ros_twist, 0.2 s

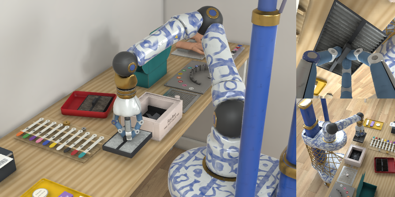R 356 122 91, 0 0 -100, -99 -15 0, 6, tips 0 -16 146, 5 6 143, -6 6 143. Base. Camera -359 961 815, 53 -70 -47, -80 -59 -2

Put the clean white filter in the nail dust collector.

twist: {linear: {x: 0.051, y: -0.184, z: 0.119}, angular: {x: 0.00, y: 0.00, z: 0.00}}
gripper: {position: 0.005}
thumb: {thumb_x: 0.000, thumb_y: 0.001, thumb_z: -0.005}
index: {index_x: 0.010, index_y: -0.002, index_z: 0.001}
middle: {middle_x: -0.005, middle_y: -0.002, middle_z: 0.001}
cmd_vel: {linear: {x: 0.000, y: 0.000}, angular: {z: 0.00}}
